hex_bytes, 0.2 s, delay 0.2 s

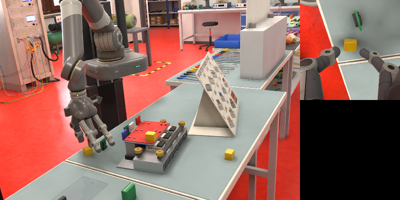R -295 542 1125, 0 100 1, 71 1 -70, 44, tips 0 -35 176, 30 124 157, 0 32 178, -30 125 157. Base. Camera 606, -3 34 94, 100 8 0

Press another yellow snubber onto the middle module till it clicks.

7FF80D8DF7E47FC81BBA88007C780B8008257D080085F82180080D7E6800800800
